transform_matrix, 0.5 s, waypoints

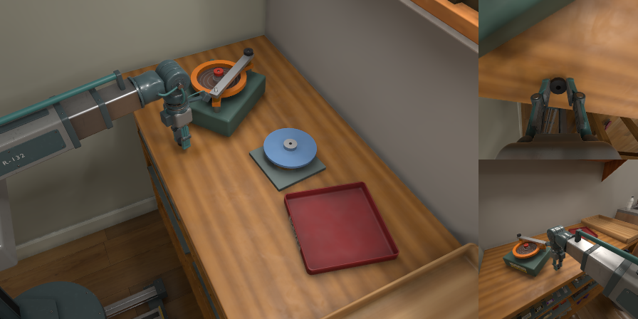R 635 77 36, 0 0 -100, 23 -97 0, 28. Base. Camera 419 -774 916, 28 60 -75, 90 -44 -1
matrix: 0.973 0.230 -0.003 0.635 0.230 -0.973 0.002 0.077 -0.002 -0.003 -1.000 0.036; gripper: 0.028
base: 0.000 0.000 0.000

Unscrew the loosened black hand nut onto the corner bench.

matrix: 0.980 0.198 -0.001 0.635 0.198 -0.980 0.001 0.076 -0.001 -0.001 -1.000 0.016; gripper: 0.000
